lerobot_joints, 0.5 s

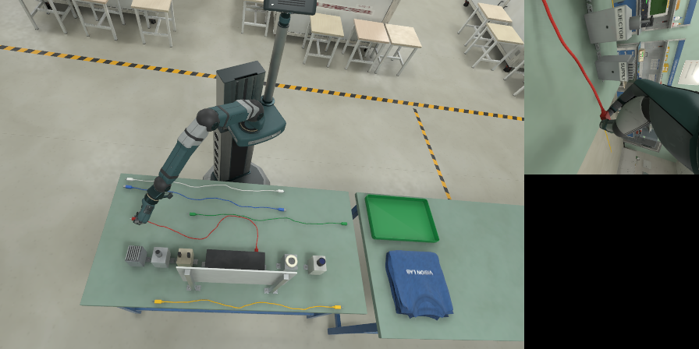R joints 72 57 79 -9 -56, 278 -717 907, -34 -58 -74, 87 -50 0, 3, tips 15 33 124, 16 57 125, 6 45 62. Torso joints 660. Base. Camera 919 -593 2248, -39 35 -85, 48 87 14
{"j1.pos": 71.6, "j2.pos": 56.7, "j3.pos": 78.6, "j4.pos": -8.9, "j5.pos": -56.4, "grip.pos": 3, "thumb_x.pos": 15.5, "thumb_y.pos": 33.0, "thumb_z.pos": 124.4, "index_x.pos": 15.9, "index_y.pos": 57.2, "index_z.pos": 125.4, "middle_x.pos": 6.5, "middle_y.pos": 45.2, "middle_z.pos": 62.1, "t1.pos": 659.8, "forward.pos": 0.0, "left.pos": 0.0, "turn_left.pos": 0.0}

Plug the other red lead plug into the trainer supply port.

{"j1.pos": 70.3, "j2.pos": 57.0, "j3.pos": 78.3, "j4.pos": -6.8, "j5.pos": -73.9, "grip.pos": 0, "thumb_x.pos": 18.0, "thumb_y.pos": 49.0, "thumb_z.pos": 118.9, "index_x.pos": 18.7, "index_y.pos": 40.9, "index_z.pos": 118.7, "middle_x.pos": 6.4, "middle_y.pos": 45.3, "middle_z.pos": 62.1, "t1.pos": 659.8, "forward.pos": 0.0, "left.pos": 0.0, "turn_left.pos": 0.0}
